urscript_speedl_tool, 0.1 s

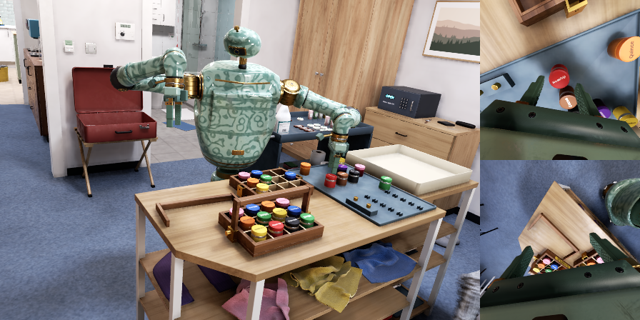R -198 343 1241, 6 98 -19, 7 19 98, 110. L 441 522 1424, -1 100 0, 3 0 100, 59. Base. Camera 617, 3 35 94, 100 -10 0

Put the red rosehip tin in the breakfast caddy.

speedl(in_tool([0.000, 0.000, 0.000, 0.00, 0.00, 0.00]), a=5) # right
rq_move(0) # right
speedl(in_tool([-0.005, 0.002, -0.001, 0.04, -0.03, 0.04]), a=5) # left
rq_move(117) # left
set_base([0.000, 0.000, 0.00])
